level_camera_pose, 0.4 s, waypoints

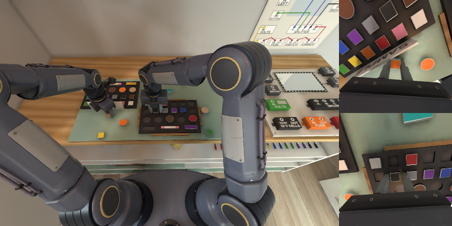R -64 581 402, 0 100 0, 100 0 1, 35. L -286 584 382, 0 100 0, 81 0 -59, 25. Base. Head -1 56. Camera 611, 0 83 55, 100 0 0
R484645350500600500600500501035 L429646345500600500581500441025 B500500500 E500500

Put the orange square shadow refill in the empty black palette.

R489640348500600500600500493031 L434639345500600500585500447018
